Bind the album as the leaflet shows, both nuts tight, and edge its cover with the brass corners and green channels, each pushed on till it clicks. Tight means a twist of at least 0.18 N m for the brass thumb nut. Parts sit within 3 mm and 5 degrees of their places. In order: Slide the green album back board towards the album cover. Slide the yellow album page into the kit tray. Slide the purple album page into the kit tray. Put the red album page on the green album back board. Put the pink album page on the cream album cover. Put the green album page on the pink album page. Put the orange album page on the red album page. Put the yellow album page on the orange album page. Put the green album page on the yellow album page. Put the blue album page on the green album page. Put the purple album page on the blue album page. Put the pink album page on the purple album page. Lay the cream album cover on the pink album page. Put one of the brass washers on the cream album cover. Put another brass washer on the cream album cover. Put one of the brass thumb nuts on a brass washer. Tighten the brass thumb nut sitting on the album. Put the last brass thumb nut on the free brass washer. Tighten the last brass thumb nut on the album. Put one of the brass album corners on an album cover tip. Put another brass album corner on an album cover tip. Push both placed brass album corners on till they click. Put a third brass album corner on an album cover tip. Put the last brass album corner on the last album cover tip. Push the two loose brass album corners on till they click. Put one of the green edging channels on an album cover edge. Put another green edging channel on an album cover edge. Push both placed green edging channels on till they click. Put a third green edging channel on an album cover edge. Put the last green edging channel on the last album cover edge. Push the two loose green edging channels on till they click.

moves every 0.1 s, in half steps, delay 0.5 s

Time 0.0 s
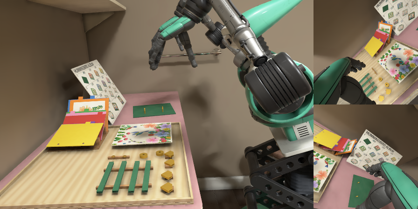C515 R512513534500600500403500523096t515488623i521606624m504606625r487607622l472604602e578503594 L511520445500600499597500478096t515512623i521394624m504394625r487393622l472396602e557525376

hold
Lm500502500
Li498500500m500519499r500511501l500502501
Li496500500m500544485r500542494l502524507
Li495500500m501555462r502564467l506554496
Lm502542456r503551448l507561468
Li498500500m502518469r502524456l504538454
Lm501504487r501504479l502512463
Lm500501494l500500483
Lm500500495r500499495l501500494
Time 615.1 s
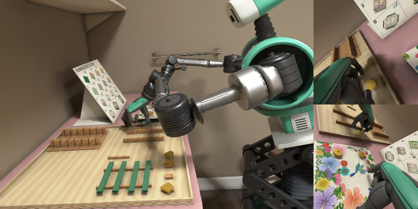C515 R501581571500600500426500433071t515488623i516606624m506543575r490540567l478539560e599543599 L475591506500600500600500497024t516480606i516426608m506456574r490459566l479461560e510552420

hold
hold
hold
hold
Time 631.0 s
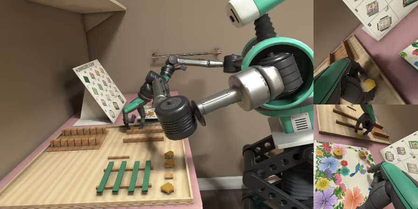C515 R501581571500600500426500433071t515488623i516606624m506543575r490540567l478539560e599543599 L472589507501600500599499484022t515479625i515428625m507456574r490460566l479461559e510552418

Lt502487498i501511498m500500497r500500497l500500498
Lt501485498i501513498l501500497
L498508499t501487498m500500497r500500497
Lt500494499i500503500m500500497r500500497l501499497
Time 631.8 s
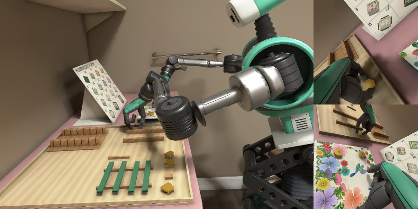C515 R501581571500600500426500433071t515488623i516606624m506543575r490540567l478539560e599543599 L473590507501600500599499485011t515472623i516436624m507456571r490460563l479461556e510553418

L499504497
L499500497
L498492499t500494499i500504499r499499499
L500486500
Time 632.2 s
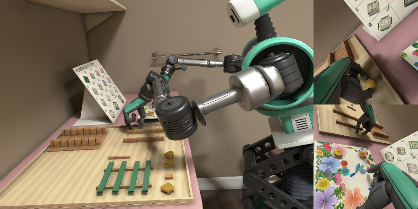C515 R501581571500600500426500433071t515488623i516606624m506543575r490540567l478539560e599543599 L473590507500600500599500486012t515473624i516436624m507456567r490460560l479460554e510553418

L501478496i500505499
L502474492t500496499r500499500
L506482481t501495499i501504500m500499499r500499499l500499499
L508494475t500501502i500498502m499500508r500501507l500501506
L505500483t500501502i500499502
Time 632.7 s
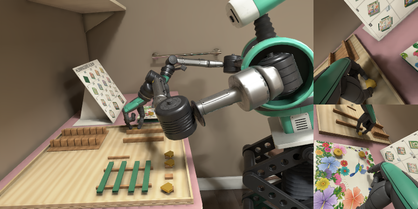C515 R500581571500600500426500433071t515488623i516606624m506543575r490540567l478539560e599543599 L472588507501600500599499486006t515468623i516438624m507456567r490459560l479460554e510552418

Lt499500501i499500501
Lt500496500i500504500
Lt500495500i500505500
Li500505500
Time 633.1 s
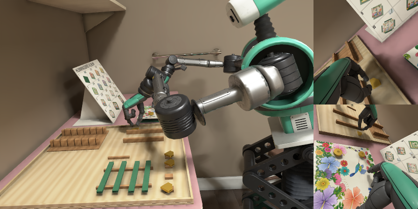C515 R501581571500600500426500433071t515488623i516606624m506543575r490540567l478539560e599543599 L473585503500600500599499486001t516464623i516441624m507456567r490459560l479460554e510551415

Lt500496500i501505500
Lt500496500i501505500
Lt499498501i500501501
Lt499511503i498487503
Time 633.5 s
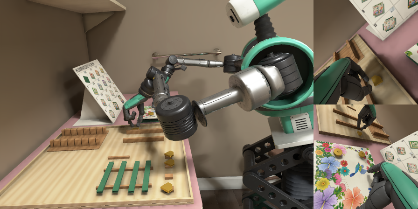C515 R501581571500600500426500433071t515488623i516606624m506543575r490540567l478539560e599543599 L473585503501600500599499486000t515463624i516442625m506456574r490460566l479461560e510551414

Lt500525503i498473502
Lt500544499i499461499
Lt501537497i499463496
Lt500529495i500476496
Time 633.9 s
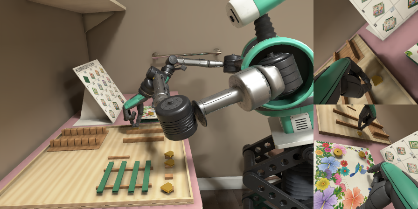C515 R500581571500600500426500433071t515488623i516606624m506543575r490540567l478539560e599543599 L473585503501600500599499486000t515460625i517446626m506456574r490460566l479461560e510551414

Li500486497
hold
hold
hold
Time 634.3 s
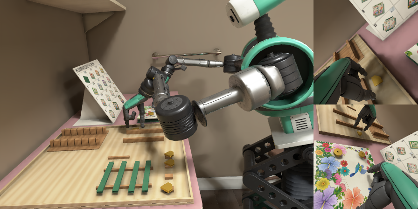C515 R500581571500600500426500433071t515488623i516606624m506543575r490540567l478539560e599543599 L473585503501600500599499486041t515491627i515414628m506456574r490460566l479461560e510551414

L499500502501500503500t500494502i500502501
L498502506501500504500t500488501i500507501
L498504508t500485500i500512501
L497504510501500504500t500489497i500513498
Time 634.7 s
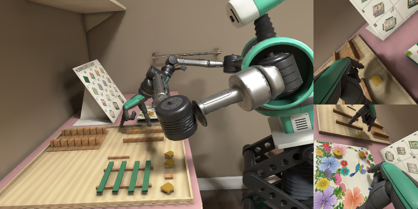C515 R500581571500600500426500433071t515488623i516606624m506543575r490540567l478539560e599543599 L473585503501600500599499486070t515512623i515396624m506456574r490460566l479461560e510551414

L497504510501500504500t500491492i500512492
L497504510501498504500t501489485i501512484
L496504507501498504500t501490486i501511485
L496506505t501490490i501509491
L499504504t500495496i500503497m500500499r500500499l500500499
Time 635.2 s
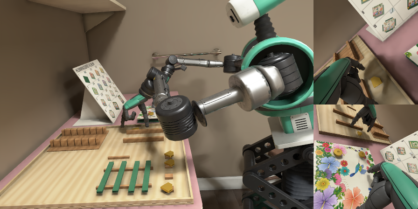C515 R500581571500600500426500433071t515488623i516606624m506543575r490540567l478539560e599543599 L473585504498600500599502486052t515498624i515406625m506456574r490460566l479461560e510552415

L499504502t500496498i500499499m501500500l501500500
L499504502499500502500t500499499i500501499
L500504500t501497499i501504499m500500499l500500499
L502504501t501500500i500502500m499500500l500500501
